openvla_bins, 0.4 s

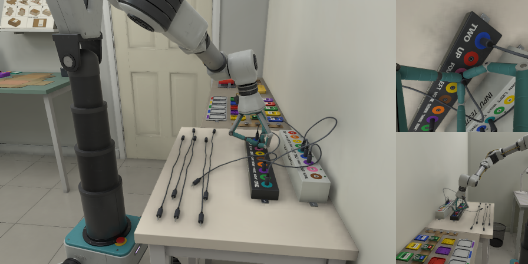R 204 65 924, 24 91 34, 96 -19 -18, 6, tips 0 -7 163, 10 3 167, -10 4 167. Base. Camera 426, 0 -93 -38

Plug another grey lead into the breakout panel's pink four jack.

128 126 128 128 128 128 9 128 126 129 139 131 133 118 132 133 128 128 128
